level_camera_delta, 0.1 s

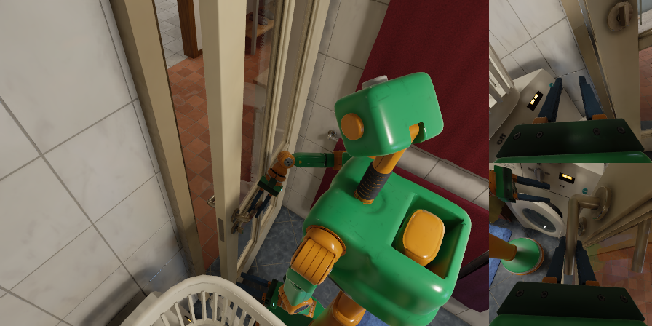R 65 937 559, -46 75 -49, -83 -17 53, 19. L 23 1035 346, -92 10 38, 39 34 85, 34. Camera 1894, 2 76 65, 100 -3 0

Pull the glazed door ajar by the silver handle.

R538496492514493491481 L499500501500500500500
